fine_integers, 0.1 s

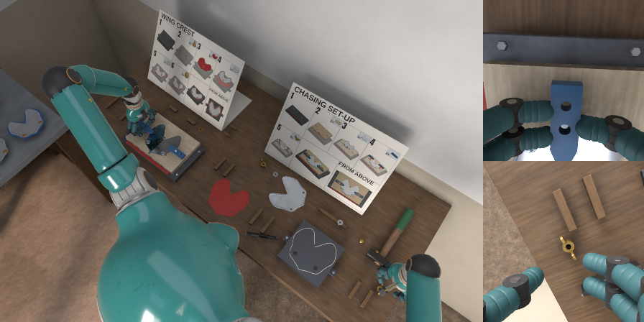R 479 -349 109, 0 0 -100, 11 99 0, 34, tips 0 -26 145, 12 25 146, -12 25 146. L 187 602 55, -2 -4 -100, 97 25 -3, 16, tips 0 18 128, 12 -15 130, -12 -15 130. Base. Camera 32 -259 1266, 26 39 -88, 80 -60 -2
47880,-34937,10920,1678,31355,9,3376,0,-2597,14545,1152,2489,14644,-1152,2490,14644,18723,60190,5478,19219,24695,-680,1573,0,1776,12837,1151,-1508,12972,-1151,-1506,12988,0,0,0

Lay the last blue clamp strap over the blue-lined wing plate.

47877,-34954,10881,1679,31356,11,3410,0,-2581,14553,1152,2463,14650,-1152,2463,14650,18727,60191,4976,19220,24695,-678,129,0,201,11921,1152,-118,12197,-1151,-119,12259,0,-3,-1
